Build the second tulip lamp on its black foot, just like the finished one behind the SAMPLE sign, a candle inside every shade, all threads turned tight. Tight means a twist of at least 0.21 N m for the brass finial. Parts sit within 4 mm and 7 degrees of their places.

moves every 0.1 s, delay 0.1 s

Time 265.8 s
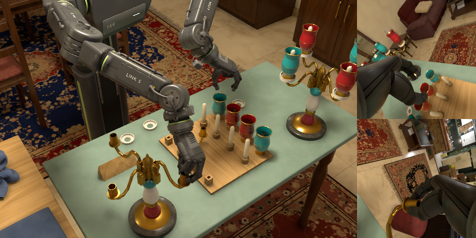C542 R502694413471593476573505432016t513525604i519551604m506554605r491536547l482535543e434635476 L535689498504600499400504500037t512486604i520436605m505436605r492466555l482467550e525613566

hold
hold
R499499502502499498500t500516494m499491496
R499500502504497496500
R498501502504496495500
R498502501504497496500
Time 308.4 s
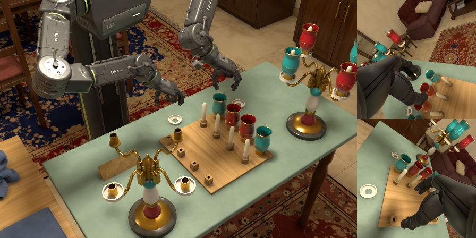C542 R490727524499600501599501516068t513499605i520580605m505579606r492533556l482533550e413661472 L535689498504600499400504500037t512486604i520436605m505436605r492466555l482467550e524613566

R509553551500484499500
R509553550500484499500
R509552549500484499500
R507550544499485499500e531531526
R506547536499488499500e526527525
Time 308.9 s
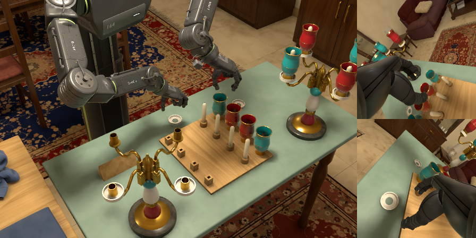C542 R493747543500600500593500537068t513499605i520580605m505579606r492533556l482533550e426676481 L535689498504600499400504500037t512486604i520436605m505436605r492466555l482467550e524613566

R504542524499492500500e517523521
R502535513e508520516
R500523506
R500512502
R499504501500500499500
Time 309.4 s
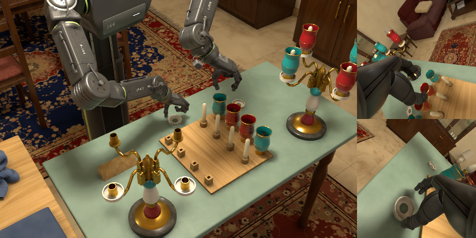C542 R494760549499600500590501544068t513499605i520580605m505579606r492533556l482533550e430683487 L535689498504600499400504500037t512486604i520436605m505436605r492466555l482467550e524613566

hold
hold
hold
R500507501
R499515501t500502500i500497500m500498500
